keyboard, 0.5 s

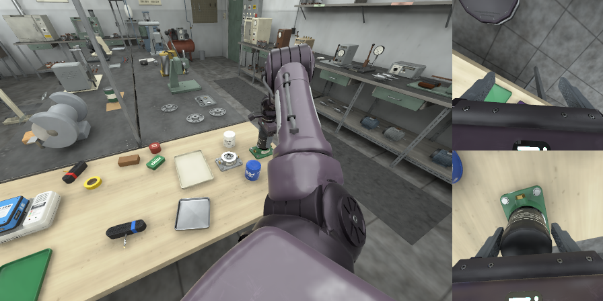R 200 514 671, 0 100 0, -26 0 97, 80. L -462 315 -193, 0 100 0, -59 0 -81, 110. Base. Head -54 41. Camera 593, 0 66 75, 100 0 0

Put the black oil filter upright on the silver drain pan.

R> s1 e64
